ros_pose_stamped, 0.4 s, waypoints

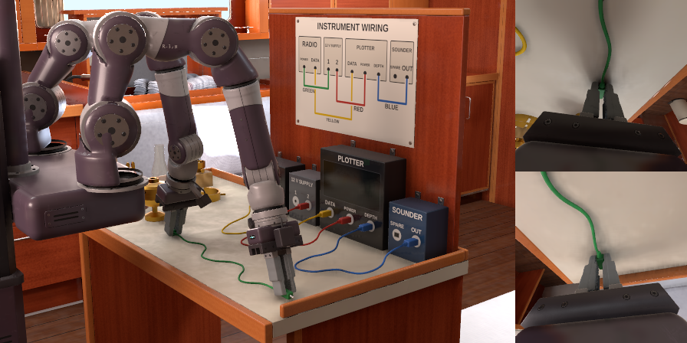R 321 -369 857, -2 -34 -94, 100 -2 -1, 13. L 336 94 859, 1 35 -94, -100 2 0, 13. Base. Camera -490 -1437 1398, 56 80 -23, 82 -58 -1
right_pose: {position: {x: 0.3207, y: -0.3695, z: 0.8573}, orientation: {x: 0.704, y: 0.688, z: -0.127, w: 0.118}}
right_gripper: {position: 0.0127}
left_pose: {position: {x: 0.3358, y: 0.0940, z: 0.8589}, orientation: {x: -0.690, y: 0.702, z: 0.123, w: 0.126}}
left_gripper: {position: 0.0127}
base: {forward: 0.0000, left: 0.0000, turn_left: 0.000}

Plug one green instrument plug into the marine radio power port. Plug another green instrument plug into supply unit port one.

right_pose: {position: {x: 0.3607, y: -0.3209, z: 0.9637}, orientation: {x: 0.604, y: 0.778, z: -0.108, w: 0.132}}
right_gripper: {position: 0.0000}
left_pose: {position: {x: 0.3723, y: 0.1257, z: 0.9640}, orientation: {x: -0.592, y: 0.787, z: 0.106, w: 0.140}}
left_gripper: {position: 0.0000}
